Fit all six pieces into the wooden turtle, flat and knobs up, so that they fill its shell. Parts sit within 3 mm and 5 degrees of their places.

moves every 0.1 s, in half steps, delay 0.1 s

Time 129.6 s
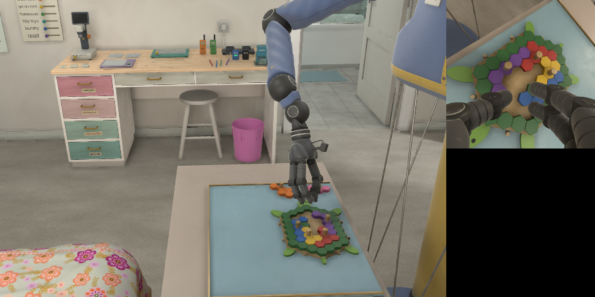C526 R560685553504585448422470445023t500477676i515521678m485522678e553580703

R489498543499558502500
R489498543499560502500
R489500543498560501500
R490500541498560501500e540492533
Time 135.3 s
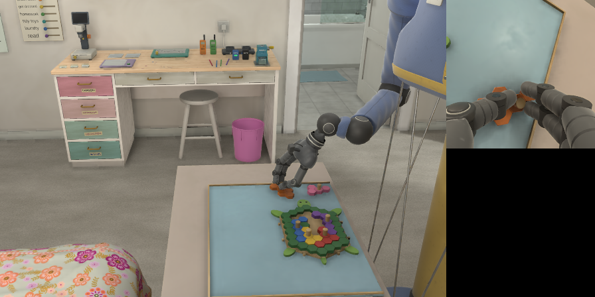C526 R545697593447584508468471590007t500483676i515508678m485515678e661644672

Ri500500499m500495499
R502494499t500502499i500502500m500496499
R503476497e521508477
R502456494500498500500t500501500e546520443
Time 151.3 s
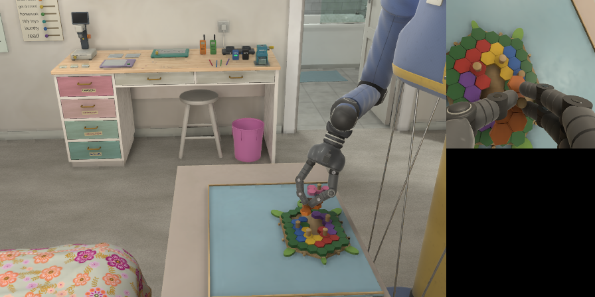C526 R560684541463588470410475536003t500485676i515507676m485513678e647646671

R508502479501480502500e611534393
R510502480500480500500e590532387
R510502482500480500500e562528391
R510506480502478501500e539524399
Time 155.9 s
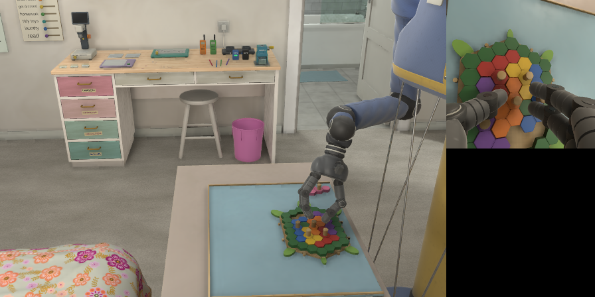C526 R564687534472585456405469502025t500474677i515521678m485522678e661650658

R510492545501458498500e383482576
R511496553499450498500e383468584
R512498558499446496500e386458589
R513500556499448496500e385448593
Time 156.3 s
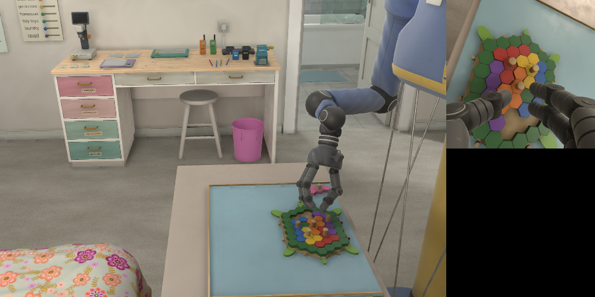C526 R567686545487585448409469471023t500477677i515521678m485522678e640645674

R512498552501450496500e397448580
R510498551501450498500e414452564
R511498555499448498500e421454556
R512498558499446498500e401436564
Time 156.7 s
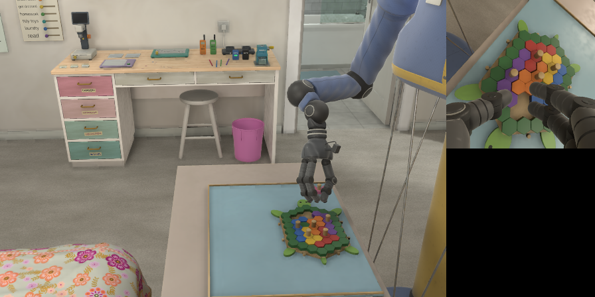C526 R569686554504585447422469445023t500477677i515521678m485522678e623635688

R512498558499444496500e380416573
R509498559499442496500e369406567
R511498560499442498500e373406554
R511498560501442498500e382410540
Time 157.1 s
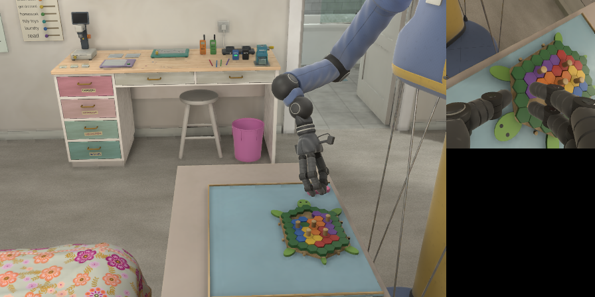C526 R572686567527584454453470417023t500477677i515521678m485522678e599618701

R514498558501442498500e388416525
R514498558499442496500e397424511
R514500558499442496500e404434500
R513502556501442498500e413442491
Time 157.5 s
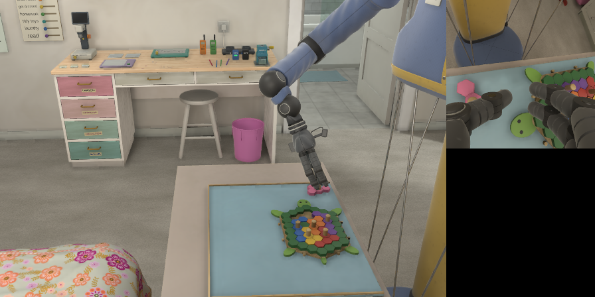C526 R575686579544584468490470405023t500477677i515521678m485522678e578603704

R513510556501444498500e420452482
R510512549501450498500e430460481
R509512540502462499500e444468483
R507508525502474499500e458474485
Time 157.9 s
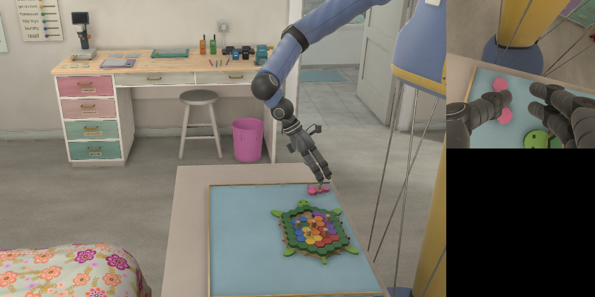C526 R578689590553584485522470407023t500477677i515521678m485522678e564595701

R505506512e471480491
R503502503500494500500e484486497
R502500499500498500500
R502498499
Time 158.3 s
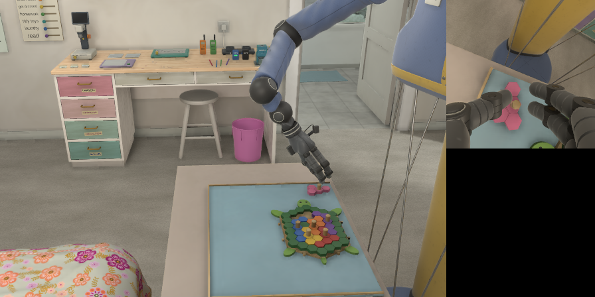C526 R578690592554583489528470409023t500477677i515521678m485522678e560592700

hold
hold
R501504498e496494501
R499512496e490492497
R499520496e489492497
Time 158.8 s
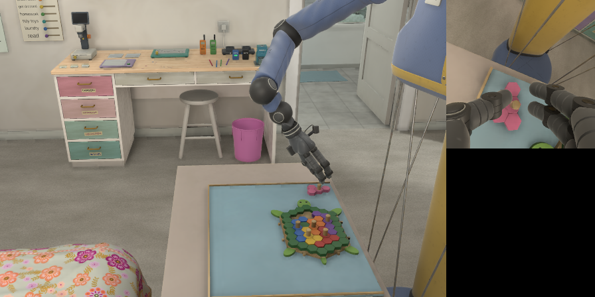C526 R578692591554583489528470409023t500477677i515521678m485522678e559591699

R502524499t500504500i500497500m500495500e491494495
R501520498t500505500i500496500e492494498
R500514500t500505500i500496500m500494500e492490500
R502508499t500505500i500496500m500494500e489488501
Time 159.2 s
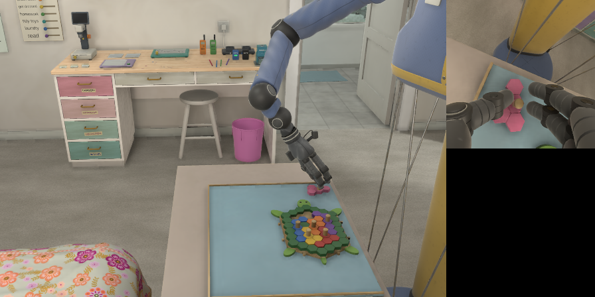C526 R578696591554583489528470409015t500480677i515519678m485518678e557591698

R502504499t500505500i500496500m500494500e489486501
R502502499t500505500i500496500m500494500e489486501
Rt500500499i500496500m500500499e491486502
Ri500496501m500500499
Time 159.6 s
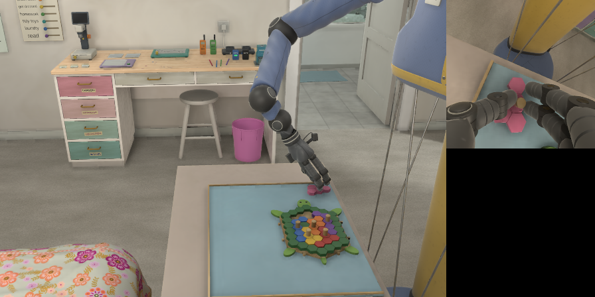C526 R578697591554583489528470409007t500484677i515514678m485514679e554588698

Ri500496501
Ri500495500
Rt500501500i500499499m500498499
Rt500504499i500498498m500495498
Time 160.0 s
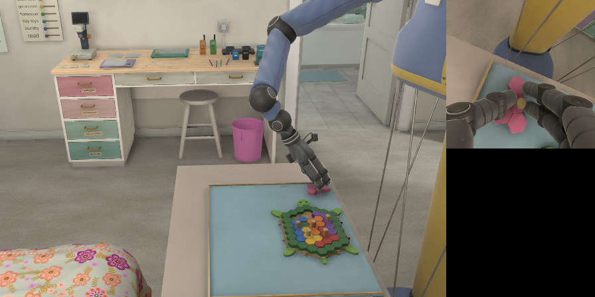C526 R578697591554583489528470409007t500483676i515509678m485515679e554588698

Rt500503499i500500499m500497499
hold
Re489486501
Rm500497499e478474498
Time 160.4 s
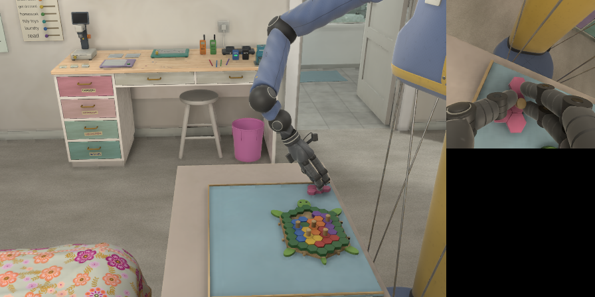C526 R578697591554583489528470409005t500484676i515509677m485514678e553587698

Re474468496
R502498501e476470497
Re478472498
Re478472496
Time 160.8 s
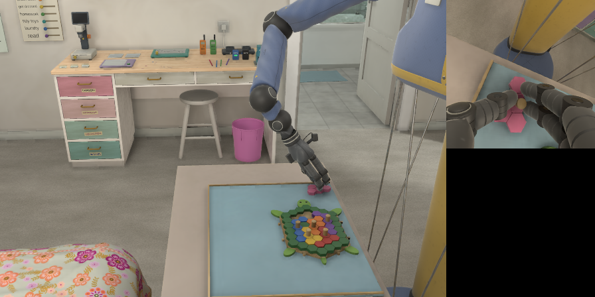C526 R578698591554583489528470409005t500485676i515509677m485514678e548581696

Re476470495
Re475470493
Re477472493
Ri500499500m500496499e479472494
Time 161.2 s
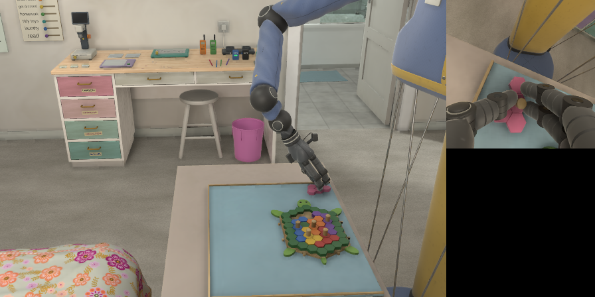C526 R578698591554583489528470409004t500485676i515509677m485514678e543576695

Re479474492
Rt500502500e478472491
Rt500503499e478474489
Re478472489
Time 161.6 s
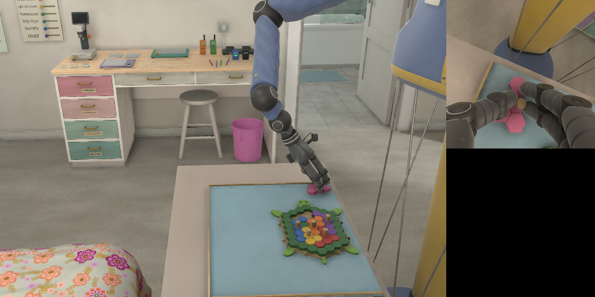C526 R578698591554583489528470409004t500485676i515508677m485513678e538570692

Ri500499500e478472489
Rt500503499m500496499e479474487
R502498501e479474487
Re477470485
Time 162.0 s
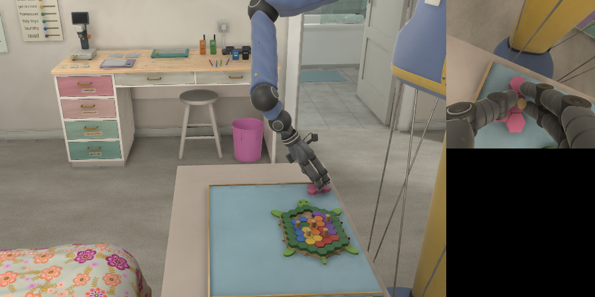C526 R578698591554583489528470409003t500485676i515507677m485514678e533565690

Rt500503499m500495498e477472485
Re478474483
R502494499e479472485
R502482501t500504499i500499499
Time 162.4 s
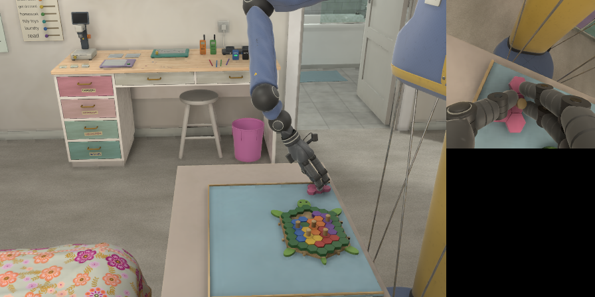C526 R578697591554583489528470409003t500485676i515507677m485513678e528559686

R501470498500504500500
R500456494500512500500m500495498
R497452489502522501500
R493462483502538501500m500494498
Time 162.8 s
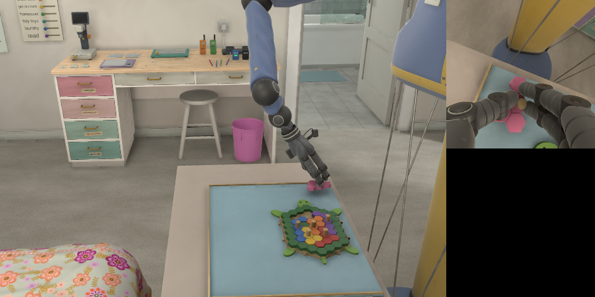C526 R577691590553583486523470407002t500486676i515506676m485513678e530555691

R490478478500550500500e544484561
R489490474499556502500e548488562
R490496472499558502500e551496559
R490498470499560502500e552498557
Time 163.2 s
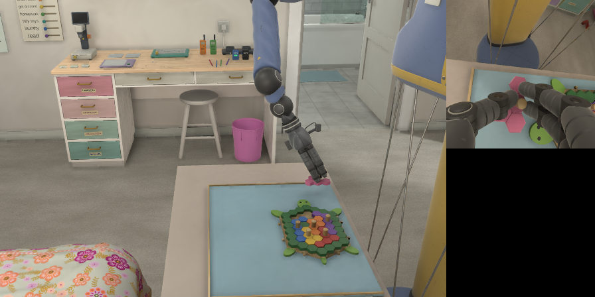C526 R574687585543584467485471405002t500486676i515506676m485513678e539553702

R490498472499562502500e549496552
R490498472499562502500
R492498472499560502500
R492500472499560502500
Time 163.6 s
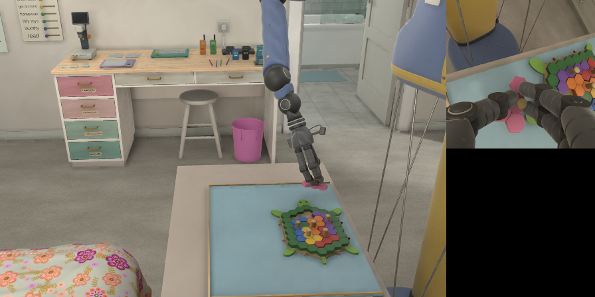C526 R571687579526584453447472420002t500486676i515506676m485513678e547554710

R490500470499562502500
R490500470499562502500
R493498469499560502500e517522507
R491498468501560502500e509528498
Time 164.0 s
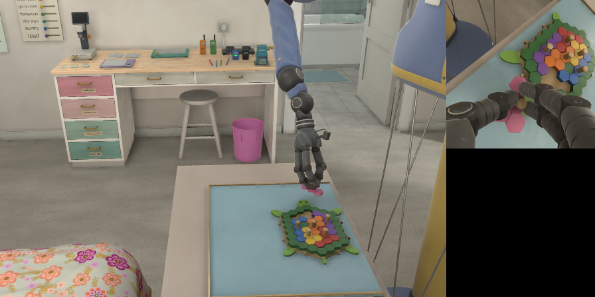C526 R568687573506585447421472446002t500486676i515506676m485513678e552558712

R491498468501560502500e505538489
R491500468501560502500e504546487
R491498466501560502500e501556477
R491498466501562502500e499564468
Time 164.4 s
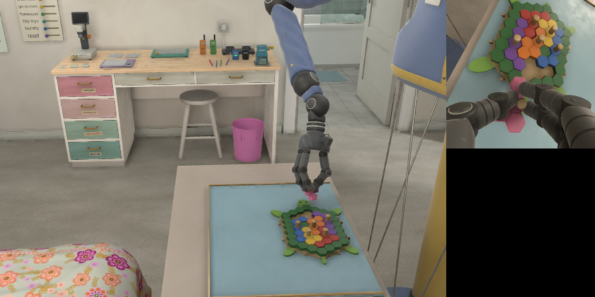C526 R565687566481585451405472488002t500486676i515506676m485513678e551567708

R491500466501560502500e497570460
R491500466501560502500e497578453
R489498466501560502500e500586446
R491498466501558502500e498586437
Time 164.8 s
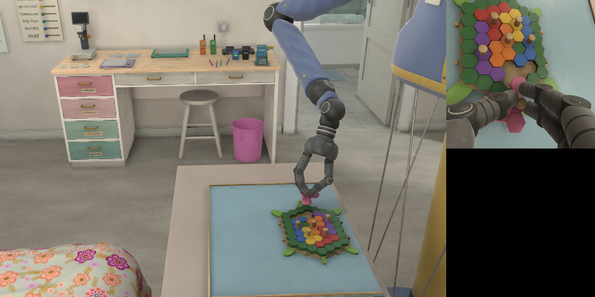C526 R561687560463586464408472528002t500486676i515506676m485513678e550583698

R491498466502556501500e473572410
R492502471502548501500e445548392
R493502475502540501500e420520376
R493504481502536501500e413496372
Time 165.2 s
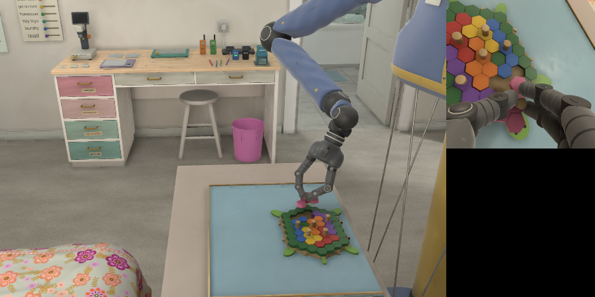C526 R559687555454586478423473557002t500486676i515506676m485513678e541593678

R490504478504536501500e433496390
R489508474504544501500e467524409
R492510471504548501500e497548426
R497514476502542501500e510550447
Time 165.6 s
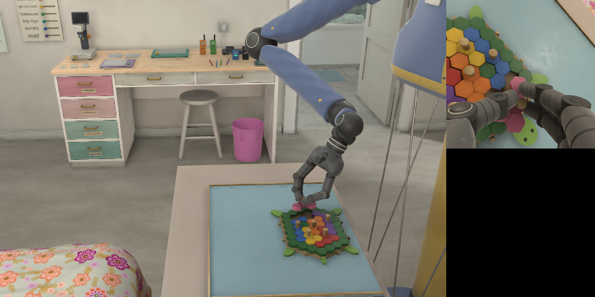C526 R556689551450586494443472577002t500486676i515506676m485513678e531597658

R499510483502528501500e510534466
R500506492
R501502496500504500500
hold
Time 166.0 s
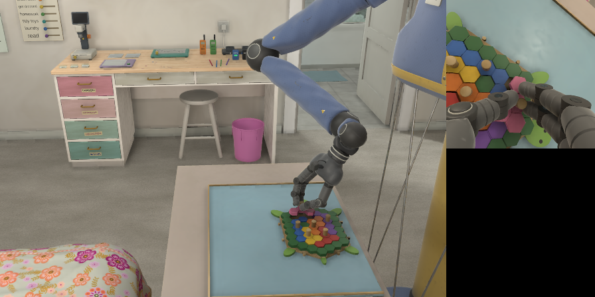C526 R556691549449586501453472584002t500486676i515506676m485513678e532601653

hold
R502498499501500502500
hold
hold
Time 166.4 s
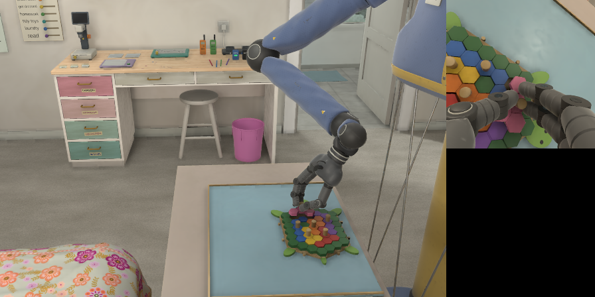C526 R556691549449586501453471584002t500486676i515506676m485513678e531600651

hold
hold
hold
R504496499
hold
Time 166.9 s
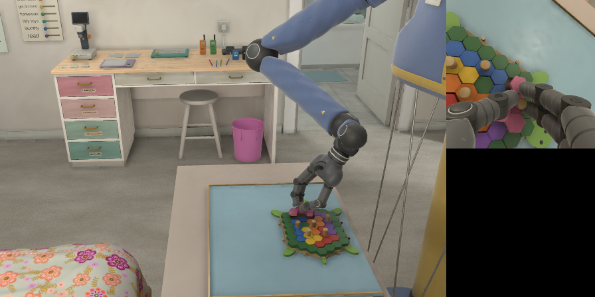C526 R556691549449586501453471584002t500486676i515506676m485513678e531600651

hold
hold
R504500499498494499500
R503500497499488498500
R503502497499486498500
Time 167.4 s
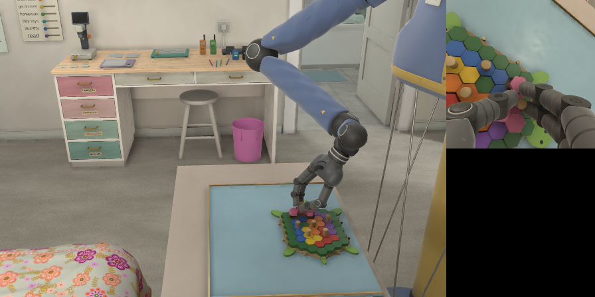C526 R556691548450586498450472582002t500486676i515506676m485513678e533601654

R502502499498488499500
R502504499
R503502497
R505502497
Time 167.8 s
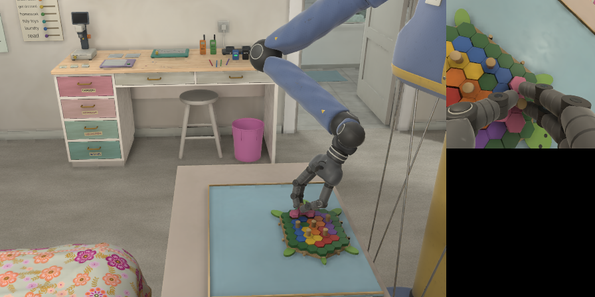C526 R556692548450587495445473579002t500486676i515506676m485513678e535602657

R504502499
R502506499
R502508499
R504508499
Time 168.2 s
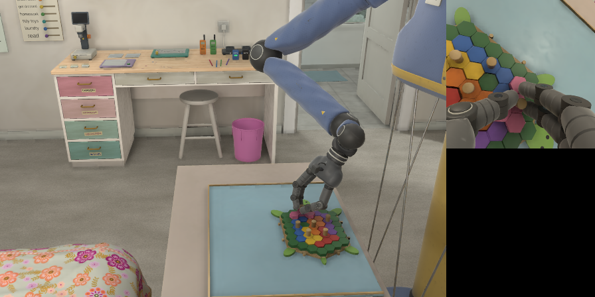C526 R556694548450587495446473579002t500486676i515506676m485513678e536603657

R504508499
R504508499
R504506499t500502499m500495498
Ri500501501
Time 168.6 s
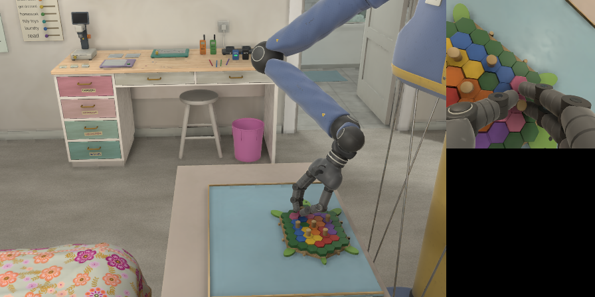C526 R556696548450586495446473579002t500486676i515506676m485514678e537604657

Rt500500501i500502501m500495498
Rt500501500i500501501m500494498
hold
Rm500495499
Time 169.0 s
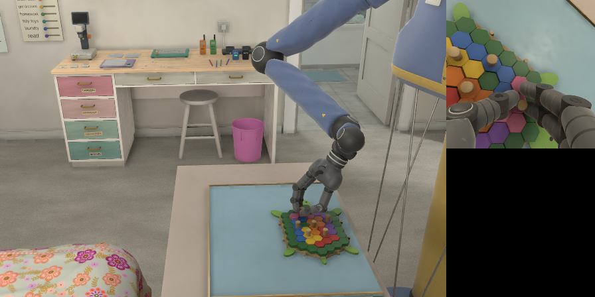C526 R556696548450587495446473580002t500487676i515507677m485514679e537604657

R502500501502502501500m500498500
R502500501502506501500t500499500i500501500m500501500
R502498499500510500500t500497500i500502499m500502499
R502496499500510500500t500496500i500504499m500503499
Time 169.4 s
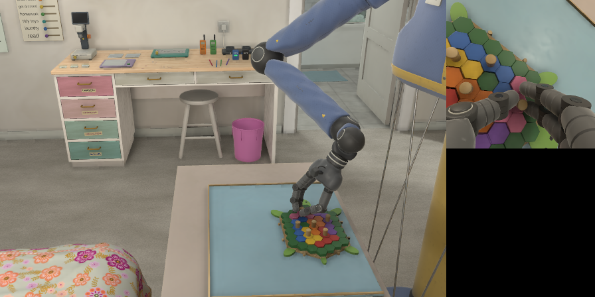C526 R556696548450587498449473582004t500486675i515508677m485516679e536604656

R504494499t500494501i500505500m500504500
R504492499500504500500t500489501i500511501m500507500
R502492499t500488502i500510502m500504500
Rt500489502i500508501
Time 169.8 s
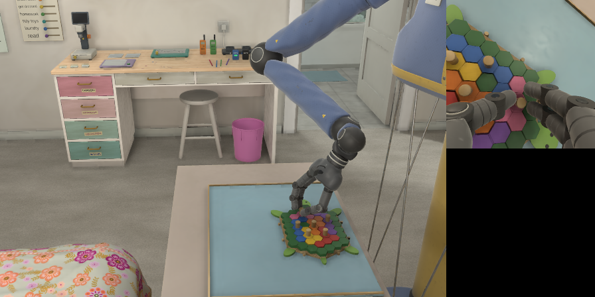C526 R556695548450587499451473583021t500477676i515519678m485522678e535604655

Rt500492501
hold
Rt500494501i500501500
R504496499
R504490499t500496502
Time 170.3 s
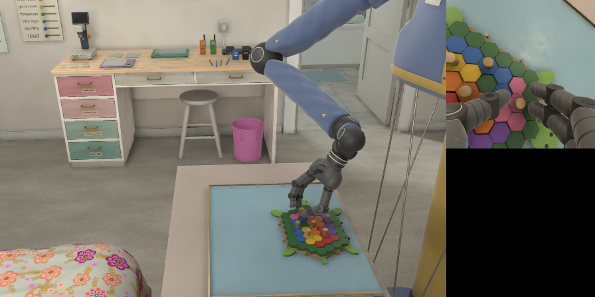C526 R556694548450587499451473583026t500473676i515521678m485522678e535604655

R502474499
R501458498t500503500
R501444498t500506499e478472498
R503440497t500500499i500506500m500506500e478472498
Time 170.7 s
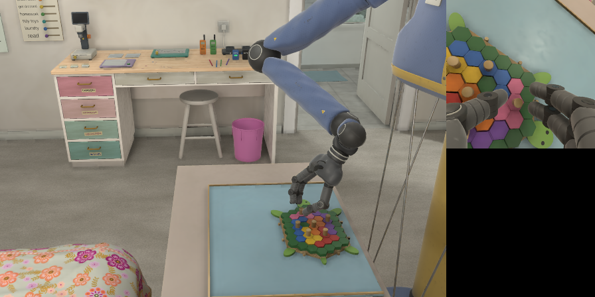C526 R556687548450587498451473583026t500473677i515521678m485522678e532600654

R500438494t500489500i500515500m500514500e483476501
R500440494t500482500i500520500m500520500e490482505
R498446493e492484506
R498454493e494488505
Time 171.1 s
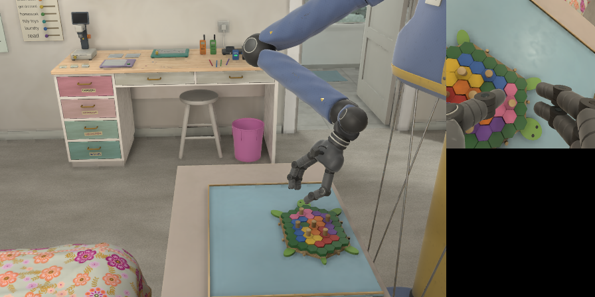C526 R555675547450587498451473583059t500459677i515539678m485540679e528595653

R497470495e498494506
R501484496e500498506
R502494499e502500507
Re502500507
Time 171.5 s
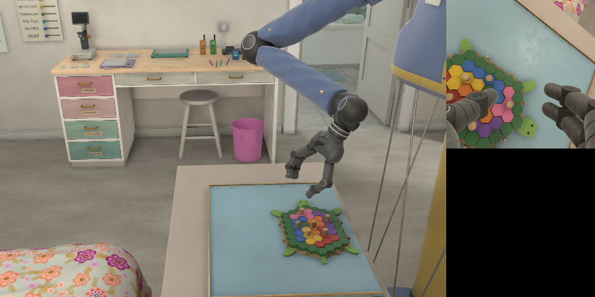C526 R555671546450587499451473583064t500456677i515542678m485543678e527594652

hold
hold
hold
hold
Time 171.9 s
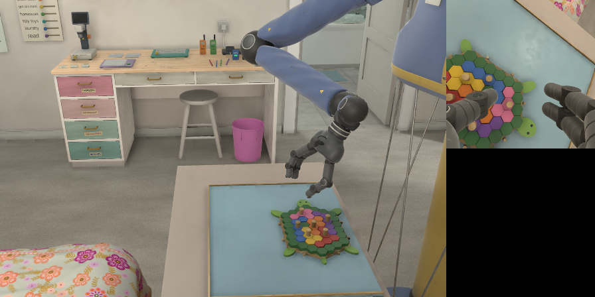C526 R555671547450587499451473583064t500456677i515542678m485543678e527593652

hold
hold
hold
hold
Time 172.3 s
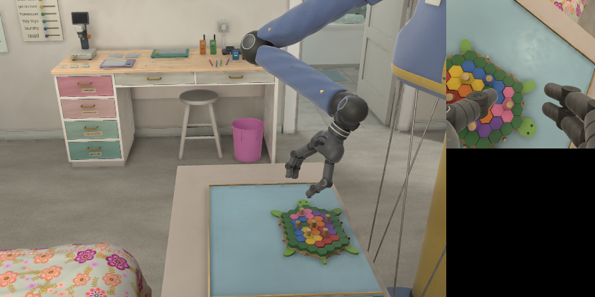C526 R555671547450587499451473583064t500456677i515542678m485543678e527593652

done
